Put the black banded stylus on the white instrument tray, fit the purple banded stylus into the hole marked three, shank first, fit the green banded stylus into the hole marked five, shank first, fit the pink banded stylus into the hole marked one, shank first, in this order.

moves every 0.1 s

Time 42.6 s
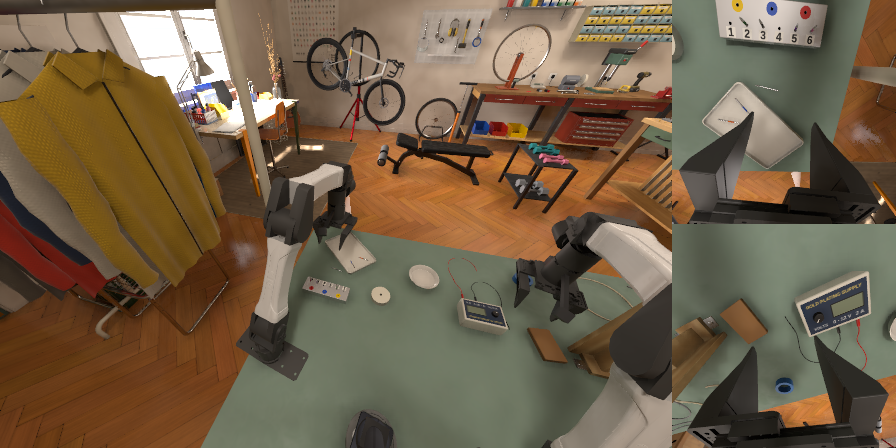C541 R622639321498600500411498545075 L491643386502600499409502541075

L500500500500500500460
L504499506508498497460
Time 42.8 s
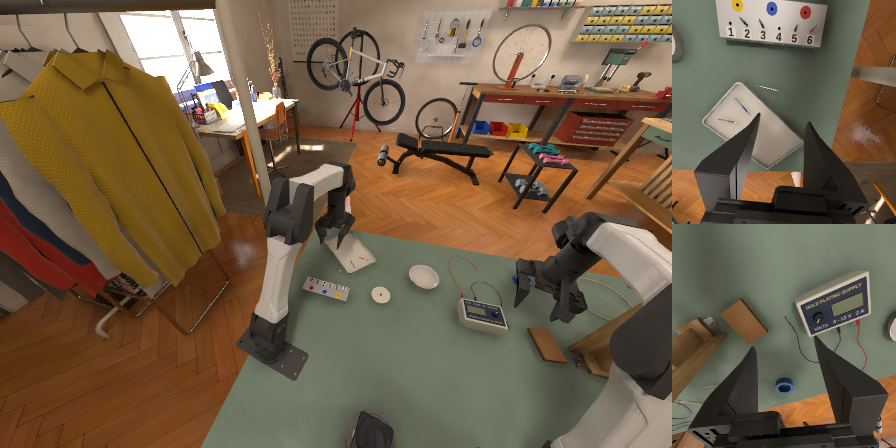C541 R622639321498600500411498545075 L491643386502600499410502544048

L511496514521495492460
L513494509534491487479
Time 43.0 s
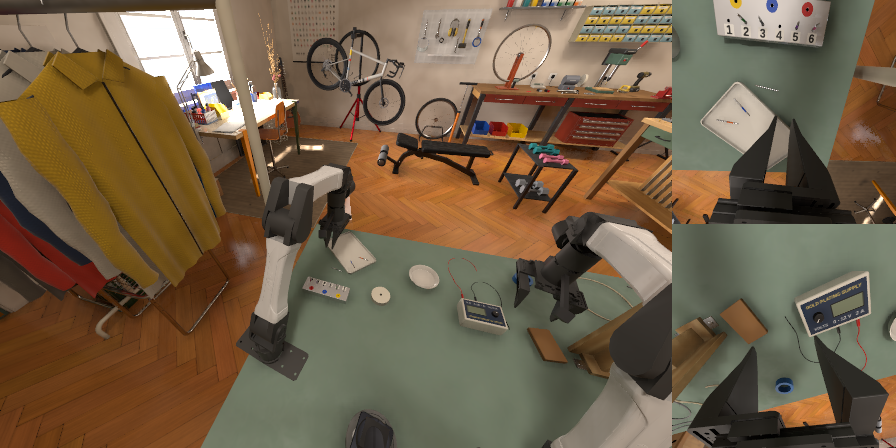C541 R622639321498600500411498545075 L491644385503600502409502542016

L512488496545488482500
L510482482552486479500
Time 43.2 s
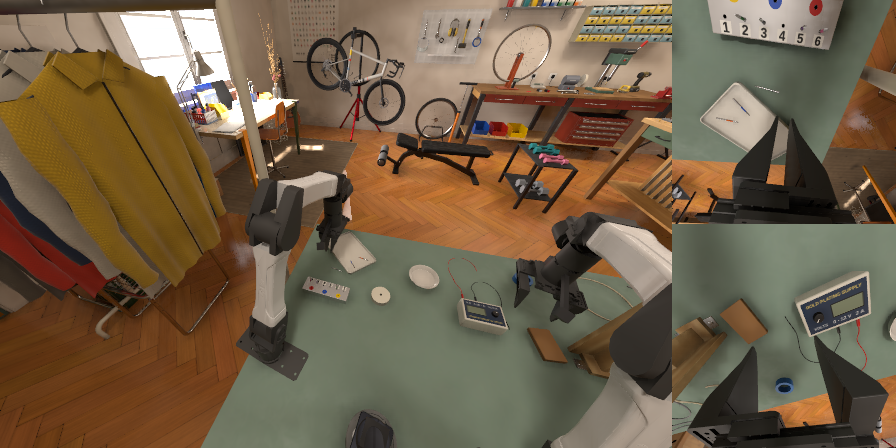C541 R622639321498600500411498545075 L491644381508598519408500539016

L507481471555484478500
L504489466553484477500
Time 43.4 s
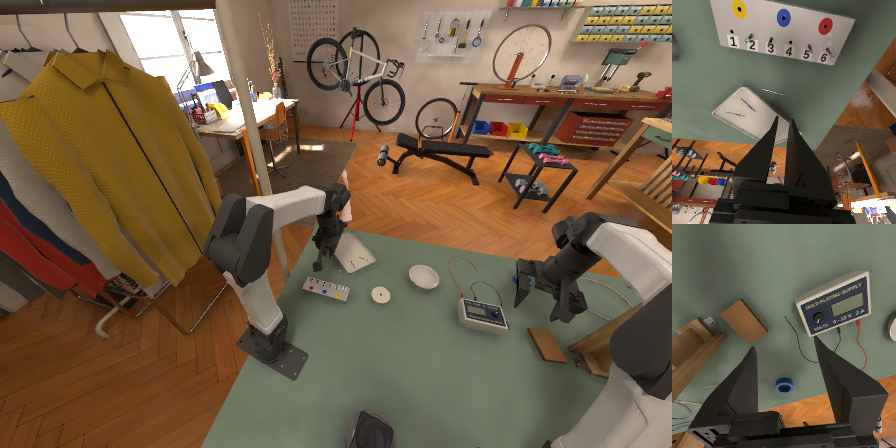C541 R622639321498600500411498545075 L491642372516589542407500536016

L501500463548484477500
L502509466539488479500
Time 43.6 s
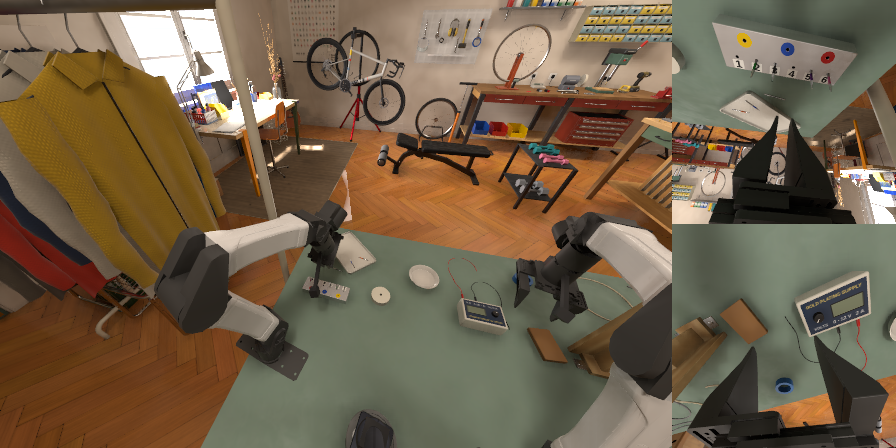C541 R622639321498600500411498545075 L490643363523577560406502533016

L506515471528493482500
L508513483519496486500
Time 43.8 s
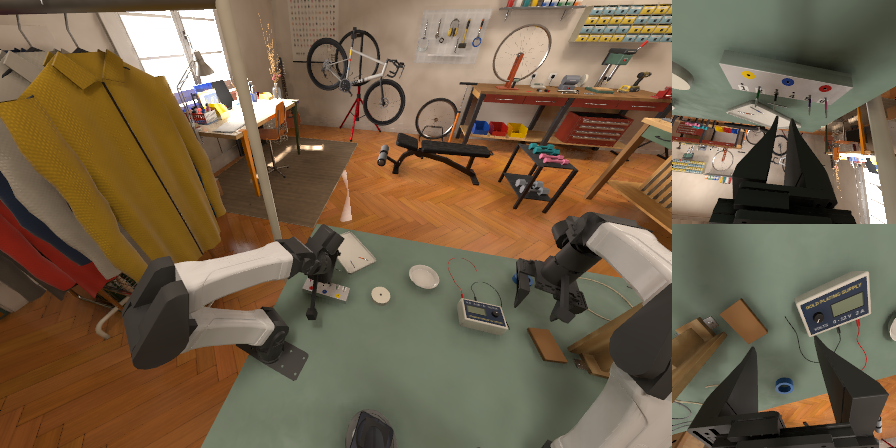C541 R622639321498600500411498545075 L491647356528567569406505534016

L506509495
L504504503508496493500
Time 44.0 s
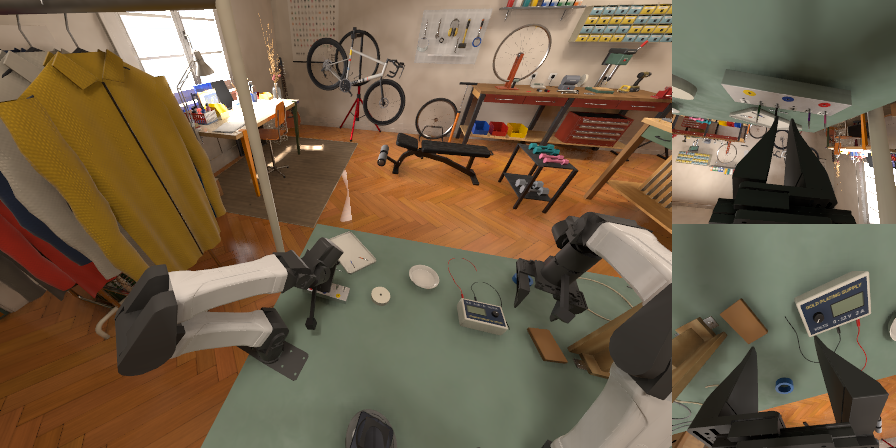C541 R622639321498600500411498545075 L491648355530564571406506534016

hold
L502498507
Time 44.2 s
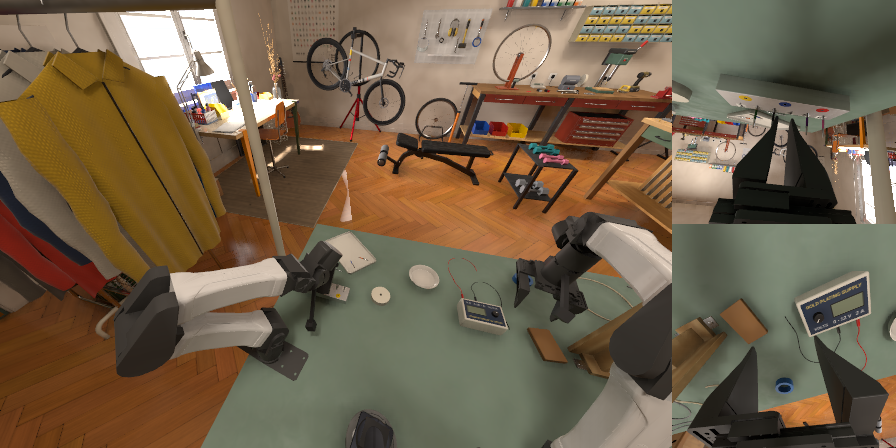C541 R622639321498600500411498545075 L491649355530562572406507533016

hold
hold
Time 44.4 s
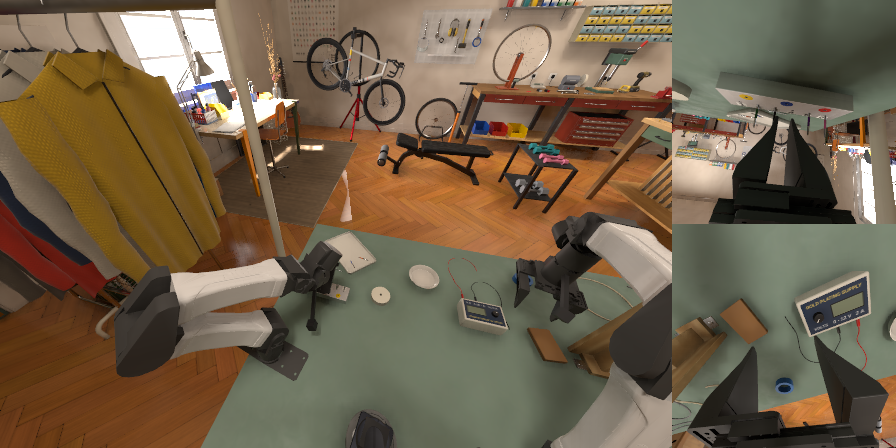C541 R622639321498600500411498545075 L491649355530562573406506533016

L498497503501497499500
L492497499499497503500
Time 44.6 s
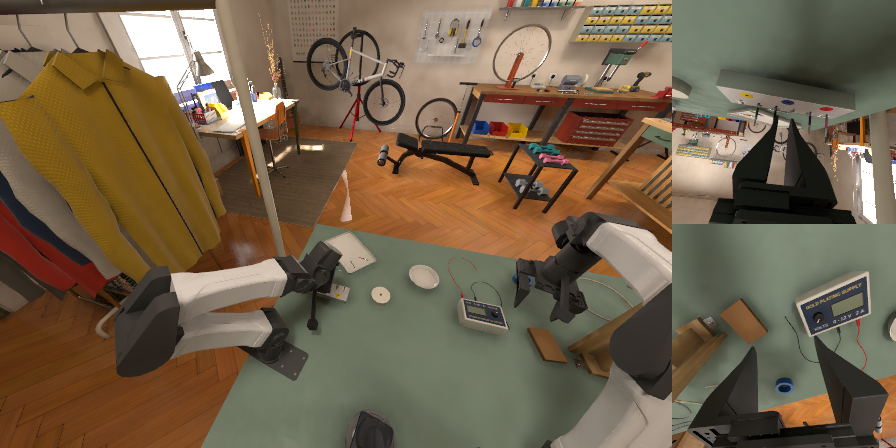C541 R622639321498600500411498545075 L491650355529563572406506533016

L491494497499497503500
L493491496499497502500
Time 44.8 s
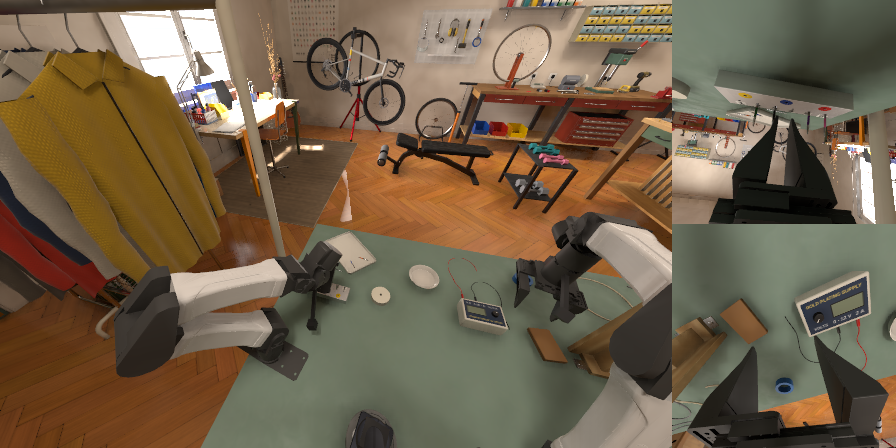C541 R622639321498600500411498545075 L490651354527564571406504532016

L496487495500497500500
L503484495502496496500
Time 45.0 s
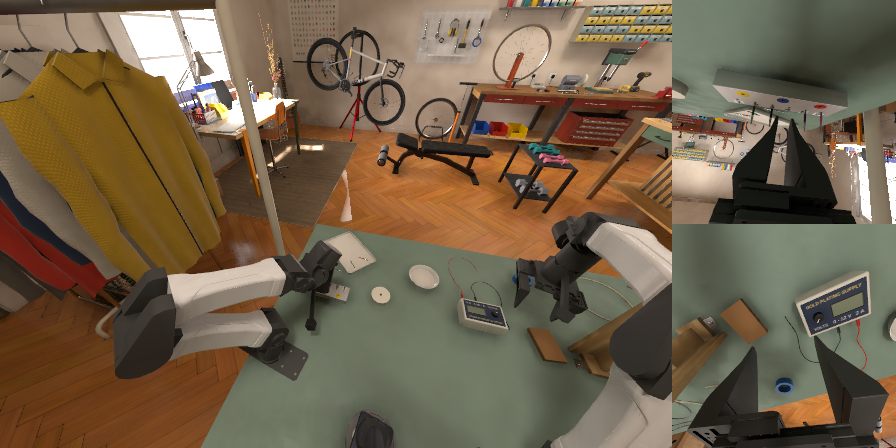C541 R622639321498600500411498545075 L490650353527565571405504532016

L508484493503497494500
L511485491504498493500
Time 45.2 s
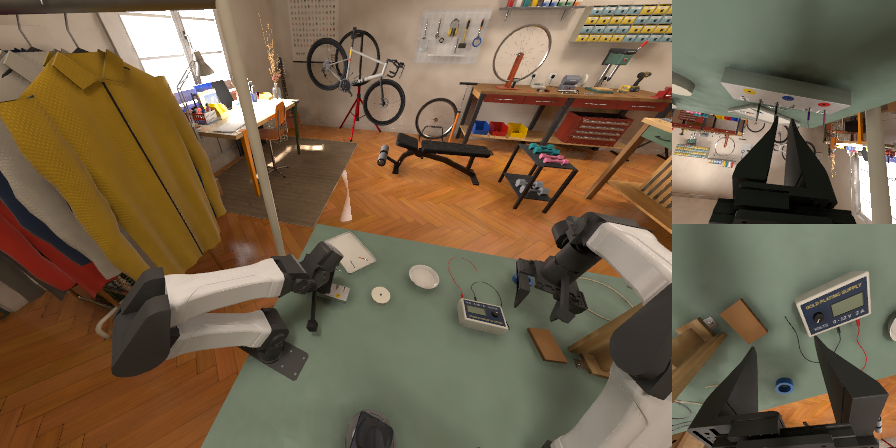C541 R622639321498600500411498545075 L491649352528564571405505532016

L510486492504498494500
L507488495503499495500
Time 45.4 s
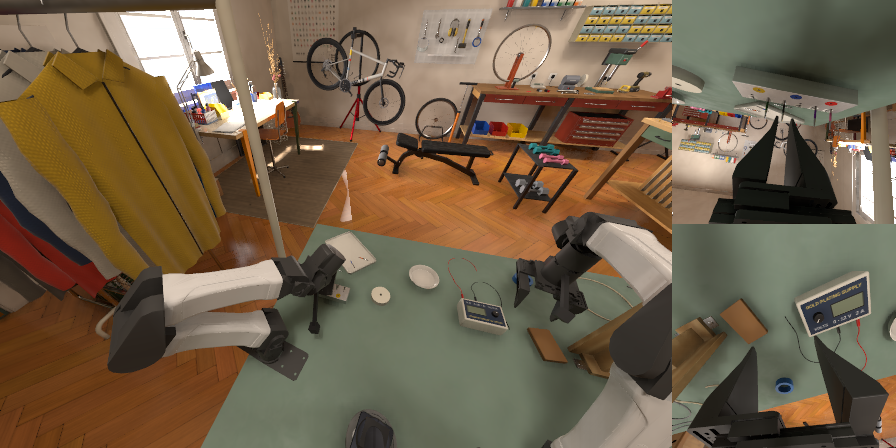C541 R622639321498600500411498545075 L493647350531562572406508533016

L503491498
hold
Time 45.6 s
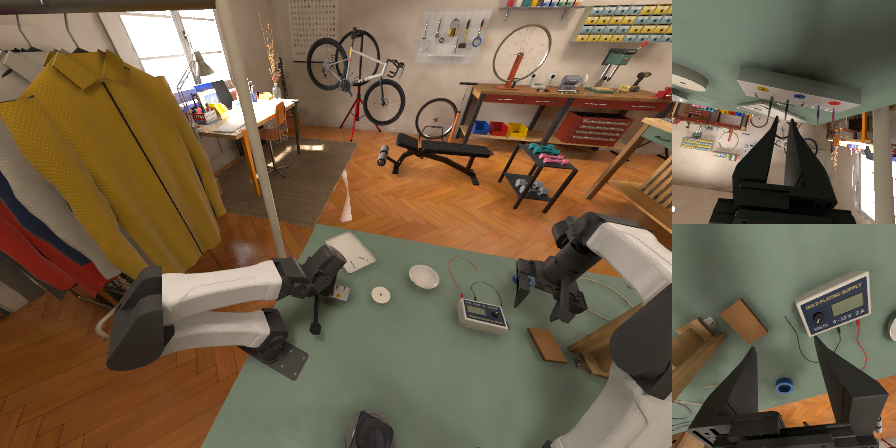C541 R622639321498600500411498545075 L494647350531561572406509533016

hold
L501494501501499498503
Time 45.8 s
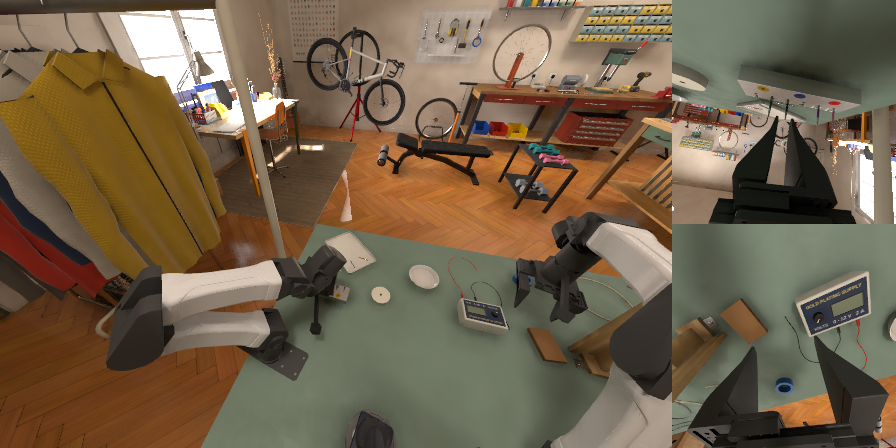C541 R622639321498600500411498545075 L494647350531561573406509533016

L507498504502500496500
L514502508502502494500
